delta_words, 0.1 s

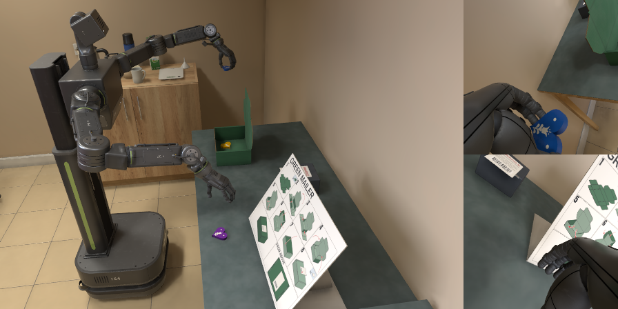R -63 802 1005, 0 100 1, 99 0 -17, 64, tips 12 1 104, 18 77 106, 3 78 106, -10 78 102, -22 76 91. L -46 626 1890, 0 100 0, -88 0 47, 43, tips 13 -11 105, 18 -66 105, 3 -68 105, -11 -60 102, -23 -62 92. Base. Camera 1662, -2 53 85, 100 3 0

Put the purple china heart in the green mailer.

R left 2 down 15 near 70 cw 12 open 1t500501500i500500500m500500500r500500500l500503499 L right 0 close 15t501482497i499511499m500507499l500500500 B500500500
